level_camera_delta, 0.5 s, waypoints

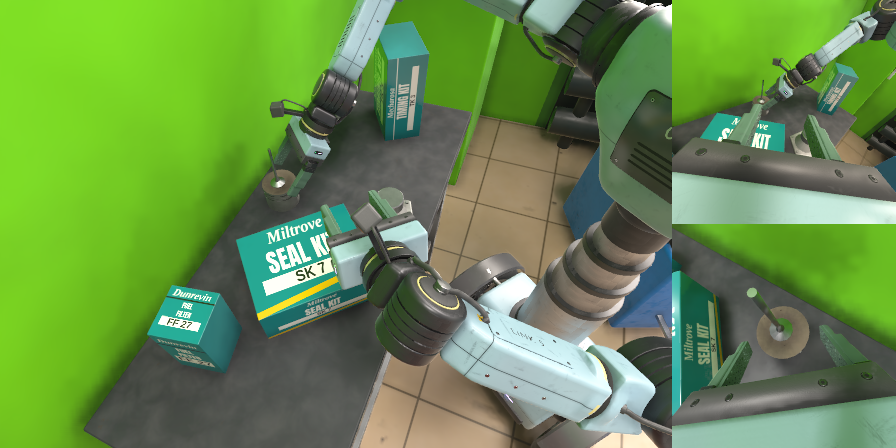R -152 629 614, -56 80 -22, -36 0 93, 95. L -9 435 355, -32 26 91, 94 0 33, 60. Camera 700, -6 80 60, 100 7 0

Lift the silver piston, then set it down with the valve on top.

R538424516500500500500 L500500500
